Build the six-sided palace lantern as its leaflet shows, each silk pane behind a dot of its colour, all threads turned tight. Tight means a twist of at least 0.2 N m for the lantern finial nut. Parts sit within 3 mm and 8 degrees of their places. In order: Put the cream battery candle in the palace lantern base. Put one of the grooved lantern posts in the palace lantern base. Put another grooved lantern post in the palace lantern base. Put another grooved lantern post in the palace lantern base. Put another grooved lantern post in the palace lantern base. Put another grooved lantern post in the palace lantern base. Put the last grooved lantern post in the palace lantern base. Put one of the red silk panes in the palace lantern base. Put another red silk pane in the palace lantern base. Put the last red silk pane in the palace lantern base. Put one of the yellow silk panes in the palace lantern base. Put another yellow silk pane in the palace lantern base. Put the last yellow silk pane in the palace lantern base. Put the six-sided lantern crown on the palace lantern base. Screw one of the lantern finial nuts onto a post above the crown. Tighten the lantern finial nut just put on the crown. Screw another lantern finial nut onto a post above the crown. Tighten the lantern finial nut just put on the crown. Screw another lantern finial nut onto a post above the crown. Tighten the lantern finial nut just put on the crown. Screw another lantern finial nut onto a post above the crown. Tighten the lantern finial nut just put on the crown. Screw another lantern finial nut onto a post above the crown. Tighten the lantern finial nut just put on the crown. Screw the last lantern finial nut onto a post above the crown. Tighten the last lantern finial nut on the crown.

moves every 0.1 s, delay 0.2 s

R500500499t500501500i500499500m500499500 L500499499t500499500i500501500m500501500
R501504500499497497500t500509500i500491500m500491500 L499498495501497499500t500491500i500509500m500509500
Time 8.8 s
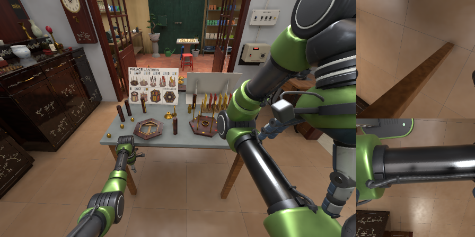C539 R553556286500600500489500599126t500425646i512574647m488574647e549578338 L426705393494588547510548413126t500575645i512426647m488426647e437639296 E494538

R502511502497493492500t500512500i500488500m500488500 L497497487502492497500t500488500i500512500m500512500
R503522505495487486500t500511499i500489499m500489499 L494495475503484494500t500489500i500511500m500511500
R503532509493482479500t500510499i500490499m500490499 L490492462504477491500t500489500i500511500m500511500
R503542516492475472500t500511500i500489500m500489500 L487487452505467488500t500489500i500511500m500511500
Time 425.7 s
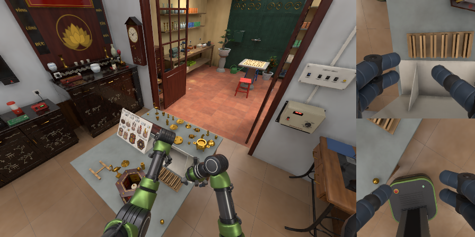C539 R520675337500599517600500502053t500464645i512535646m488534646e549664254 L479679372510599490428514568035t500527646i512475646m488474646e459645286 E494538

B502483515
B501492507
B502495504
B505491507
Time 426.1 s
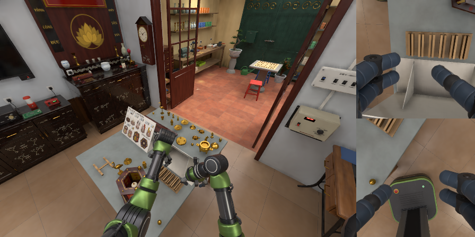C539 R519675337500599517600500502053t500464645i512535646m488534646e550664255 L478679372510599490428514568035t500527646i512475646m488474646e460646286 E494538

B510482513
B515473519
B520464525
B524456531
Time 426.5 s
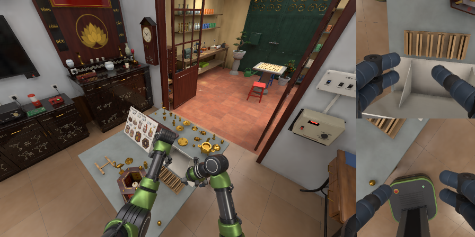C538 R521674338501599517600499502053t500464645i512535646m488534646e553664255 L480679373511599491428514568035t500527646i512475646m488474646e463646287 E494538

B527451535
B530447538
B532443541
B534441543
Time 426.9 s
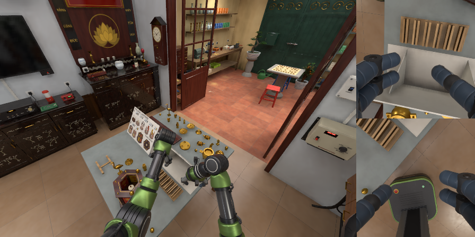C538 R520675337500599517600500502053t500464645i512535646m488534646e551664255 L479679373510599490428514568035t500527646i512475646m488474646e461645287 E494538

B534440544
B534440544
B533442542
B532445540
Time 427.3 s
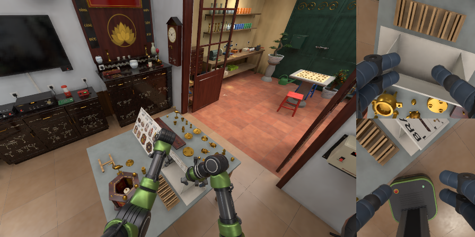C538 R520675337500599517600500502053t500464645i512535646m488534646e549664253 L479679373510599490428514568035t500527646i512475646m488474646e459645285 E494538

B529449537
B525455533
B521462528
L497499497 B517469522
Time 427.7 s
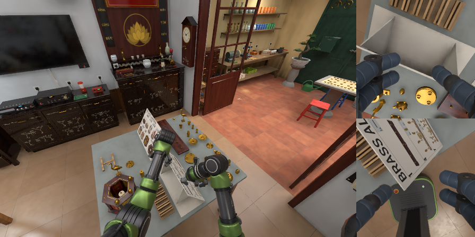C539 R520675337500599517600500502053t500464645i512535646m488534646e549664252 L479679372510599490428514568035t500527646i512475646m488474646e458645285 E494538

B513477516
B508486510
B503493504
B503494501
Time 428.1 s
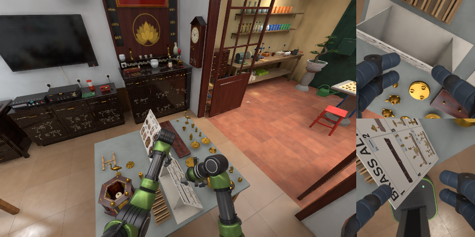C539 R519675336500599517600500502053t500464645i512535646m488534646e550664253 L478679372510599490428514568035t500527646i512475646m488474646e459646285 E494538

B508489500
B515482500
B521474500
B526466501
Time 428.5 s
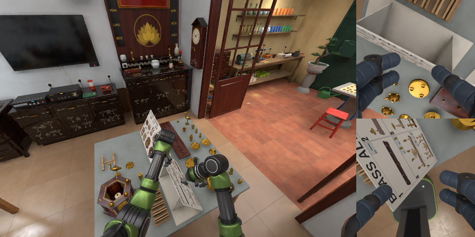C538 R521674338500598517600499502053t500464645i512535646m488534646e554664257 L480678373511599491428514568035t500527646i512475646m488474646e463646289 E494538

B531460501
B535455501
B537451501
B539448502
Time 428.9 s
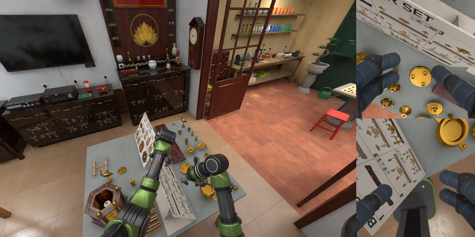C539 R520675337500599517600500502053t500464645i512535646m488534646e552664255 L479679373510599490428514568035t500527646i512475646m488474646e461645287 E494538

B542446501
B543444501
B543444501
B542446502
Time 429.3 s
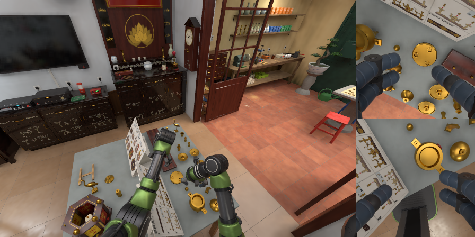C538 R520675337500599517600500502053t500464645i512535646m488534646e550664253 L479679373511599491428514568035t500527646i512475646m488474646e459646285 E494538

B541448501
B538451501
B534455501
B530460501
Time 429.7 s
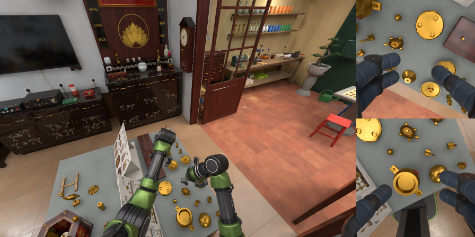C539 R520675337500599517600500502053t500464645i512535646m488534646e551664254 L479679372510599490428514568035t500527646i512475646m488474646e460645285 E494538

B526466501
B521473501
B515481500
B509488500
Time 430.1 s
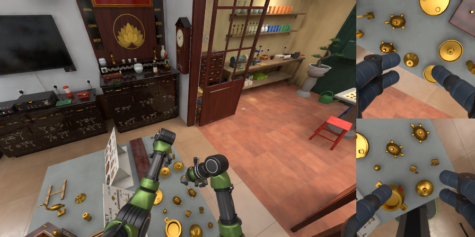C539 R519675336500599517600500502053t500464645i512535646m488534646e551664254 L478679372510599490428514568035t500527646i512475646m488474646e460646285 E494538

hold
hold
hold
hold
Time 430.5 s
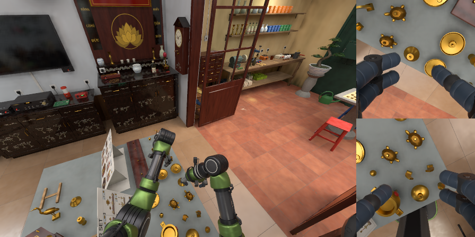C539 R519675336500599517600500502053t500464645i512535646m488534646e551664254 L478679371510599490428514568035t500527646i512475646m488474646e460646285 E494538

hold
hold
hold
hold
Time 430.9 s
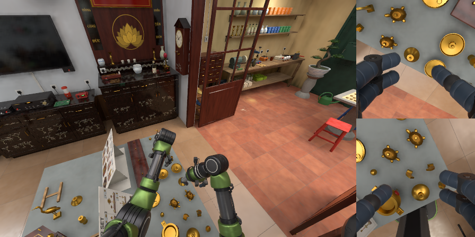C538 R520675337500599517600500502053t500464645i512535646m488534646e552664255 L479679373510599490428514568035t500527646i512475646m488474646e461645287 E494538

hold
L499499497500499499500t500501500i500499500m500499500
L499503496501494497500i500498500
L498507494502488495500
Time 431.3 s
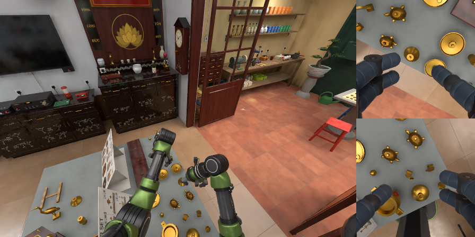C539 R520675337500599517600500502053t500464645i512535646m488534646e552664255 L479679372510599490428514568035t500527646i512475646m488474646e461645286 E494538

L498513491503479492500
L497517487504470488500
L496521482505460484500
L495526479505452482500
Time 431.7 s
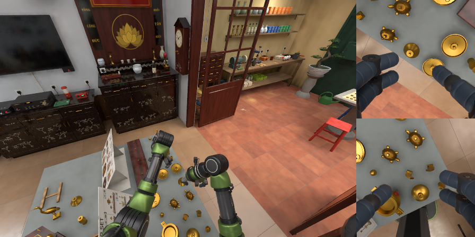C539 R520675337500599517600500502053t500464645i512535646m488534646e552664255 L479682371518598495419518556038t500528646i512473646m488473647e460647284 E494538

L495529476504446481500
L496531475503443480500
L497531475502441480500
L497531475500440480500
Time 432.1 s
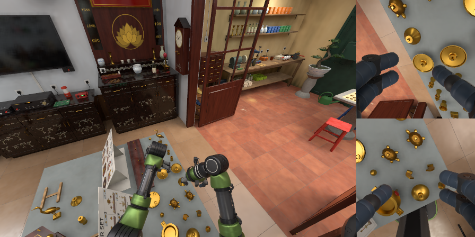C538 R520675337500599517600500502053t500464645i512535646m488534646e552664255 L478692363537590521408538497038t500528646i512473646m488473647e454656270 E494538

L497530475497440480500
L497528474494441480500
L497526474492441481500
L498524474489441481500
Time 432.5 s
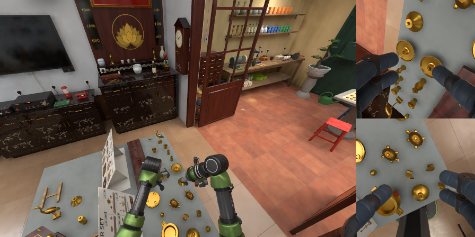C538 R520675337500599517600500502053t500464645i512535646m488534646e552664255 L478702356534583544437555445038t500528646i512473646m488473647e451660260 E494538

L498522474487442482500
L498520474484442483500
L498519474483442484500
L498518475481442485500
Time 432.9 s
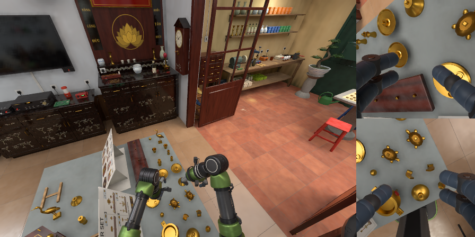C538 R520675337500599517600500502053t500464645i512535646m488534646e552664255 L477711347515584552510551414038t500528646i512473646m488473647e448663249 E494538

L497518475480442486500
L497517476480443486500
L497517476479445488500
L497519477479448489500
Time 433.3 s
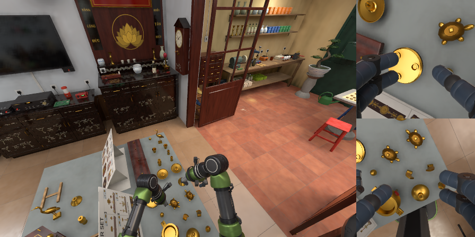C538 R520675337500599517600500502053t500464645i512535646m488534646e552664255 L476717339500592539566529431038t500528646i512473646m488473647e447663246 E494538

L497522480481453490500
L497526482483459492500
L498530486486468494500
L499534489489477495500
